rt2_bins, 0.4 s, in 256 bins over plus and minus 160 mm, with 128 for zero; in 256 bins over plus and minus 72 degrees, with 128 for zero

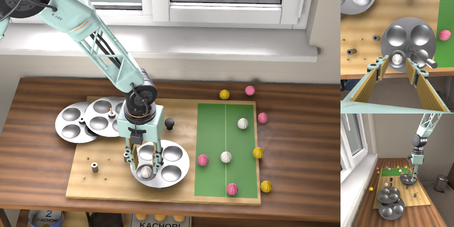R 374 -667 101, 0 0 -100, -16 -99 0, 54. Base. Camera -662 -857 1509, 66 7 -75, 8 -100 -2

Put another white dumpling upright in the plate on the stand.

0 124 92 154 128 128 138 177 128 128 128
